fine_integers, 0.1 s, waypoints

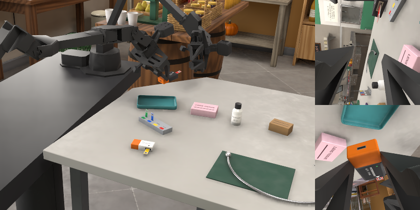R 416 111 116, 37 53 -76, -79 61 4, 29. L 487 220 131, 5 -99 -17, 11 17 -98, 32. Camera 723 -1045 553, -25 88 -41, 96 29 4
41599,11109,11569,-10837,22370,4468,2923,48696,21990,13104,779,23217,-19588,3200

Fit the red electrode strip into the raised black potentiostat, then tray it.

39703,11521,9777,-9780,23671,3601,1982,49307,22957,13357,904,23275,-19516,3200
